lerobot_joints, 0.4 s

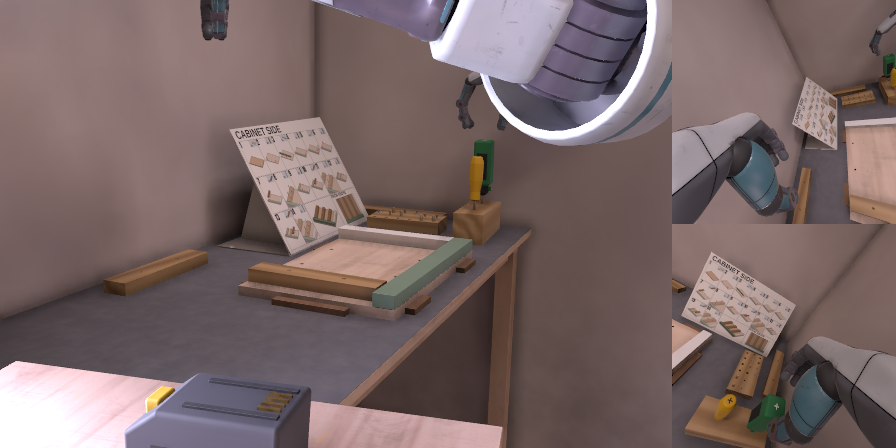R joints 127 65 -105 85 97 -52 -1, 815 -456 1121, 1 0 -100, 94 35 1, 66, tips 21 15 153, 30 101 155, 6 101 155. L joints 144 59 -102 101 97 -68 19, 732 278 1314, 0 1 -100, -91 41 0, 46, tips 21 -25 153, 29 -91 154, 6 -92 155. Torso joints 486. Base. Camera -450 855 1259, 80 -56 -21, -57 -82 0
{"right_j1.pos": 127.3, "right_j2.pos": 65.1, "right_j3.pos": -104.9, "right_j4.pos": 85.5, "right_j5.pos": 97.0, "right_j6.pos": -52.0, "right_j7.pos": -1.0, "right_grip.pos": 55, "right_thumb_x.pos": 21.3, "right_thumb_y.pos": 14.8, "right_thumb_z.pos": 153.5, "right_index_x.pos": 29.6, "right_index_y.pos": 100.7, "right_index_z.pos": 154.8, "right_middle_x.pos": 6.0, "right_middle_y.pos": 101.1, "right_middle_z.pos": 154.8, "left_j1.pos": 144.0, "left_j2.pos": 59.3, "left_j3.pos": -101.6, "left_j4.pos": 101.0, "left_j5.pos": 96.9, "left_j6.pos": -67.6, "left_j7.pos": 19.2, "left_grip.pos": 39, "left_thumb_x.pos": 21.4, "left_thumb_y.pos": -24.7, "left_thumb_z.pos": 153.4, "left_index_x.pos": 29.5, "left_index_y.pos": -91.4, "left_index_z.pos": 154.3, "left_middle_x.pos": 6.3, "left_middle_y.pos": -91.7, "left_middle_z.pos": 154.5, "t1.pos": 485.9, "forward.pos": 0.0, "left.pos": 0.0, "turn_left.pos": 0.0}

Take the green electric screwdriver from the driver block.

{"right_j1.pos": 126.3, "right_j2.pos": 65.0, "right_j3.pos": -104.4, "right_j4.pos": 84.7, "right_j5.pos": 98.5, "right_j6.pos": -51.9, "right_j7.pos": -4.0, "right_grip.pos": 56, "right_thumb_x.pos": 21.5, "right_thumb_y.pos": 14.8, "right_thumb_z.pos": 153.5, "right_index_x.pos": 29.5, "right_index_y.pos": 100.9, "right_index_z.pos": 154.8, "right_middle_x.pos": 6.0, "right_middle_y.pos": 100.7, "right_middle_z.pos": 154.8, "left_j1.pos": 144.0, "left_j2.pos": 59.3, "left_j3.pos": -101.6, "left_j4.pos": 101.0, "left_j5.pos": 96.9, "left_j6.pos": -67.6, "left_j7.pos": 19.2, "left_grip.pos": 39, "left_thumb_x.pos": 21.9, "left_thumb_y.pos": -24.3, "left_thumb_z.pos": 153.3, "left_index_x.pos": 29.5, "left_index_y.pos": -91.4, "left_index_z.pos": 154.3, "left_middle_x.pos": 6.3, "left_middle_y.pos": -91.7, "left_middle_z.pos": 154.5, "t1.pos": 485.5, "forward.pos": 0.0, "left.pos": 0.0, "turn_left.pos": 0.0}
